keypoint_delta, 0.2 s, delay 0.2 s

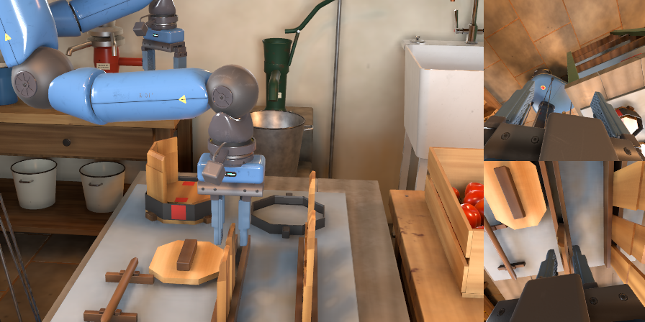R -12 475 997, 0 100 0, 100 0 -9, 27. L -182 401 1707, 0 100 0, 75 0 -66, 94. Base. Camera 603, 0 34 94, 100 -1 0

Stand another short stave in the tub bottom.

R499500500527500498472500503 L500500500
